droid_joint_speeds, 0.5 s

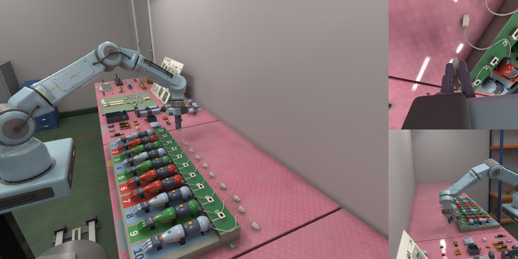R joints -30 63 -27 69 -14 76 32, 656 124 36, -13 -33 -93, -66 -67 33, 11. Torso joints 513. Base. Camera 360 -822 492, 33 84 -44, 92 -38 -3

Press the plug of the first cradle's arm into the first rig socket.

[0.23, -0.04, 0.29, -0.15, -0.11, 0.45, -0.73, 1.00, 0.000, 0.000, 0.000, 0.000]
